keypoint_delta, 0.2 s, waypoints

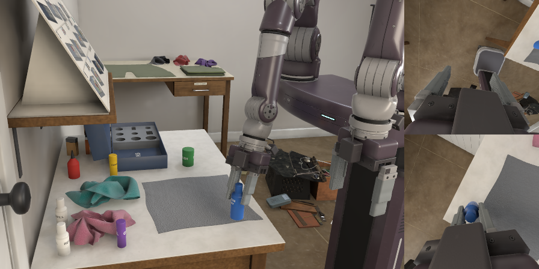R 105 479 860, -22 94 -28, -79 0 62, 33. L 301 352 652, 0 100 0, -41 0 91, 94. Base. Camera 574, 1 35 94, 100 -3 0

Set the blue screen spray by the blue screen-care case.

R499470504496499503503499497 L500500500500500500500500500
